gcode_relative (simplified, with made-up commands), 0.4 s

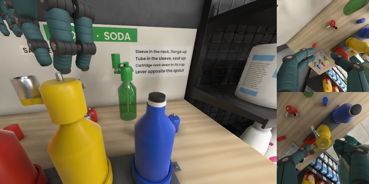R 343 109 296, 0 1 -100, -51 -86 -1, 62, tips 0 -40 145, 12 39 147, -12 39 147. L 517 335 361, -1 0 -100, -50 -87 0, 40, tips 0 29 145, 12 -28 146, -12 -28 146. Base. Camera 201 -1 301, 93 -1 -37, -1 -100 0

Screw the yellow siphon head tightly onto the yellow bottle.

T1 G91 G1 X0.2 Y1.1 Z-36.1 A0.0 B0.0 C1.7 S51.6
T1 M100 (thumb) 0.0 8.0 0.0
T1 M100 (index) 0.0 -7.9 -0.1
T1 M100 (middle) 0.0 -7.9 -0.1
T2 G91 G1 X0.0 Y0.0 Z0.0 A0.0 B0.0 C0.0 S40.4
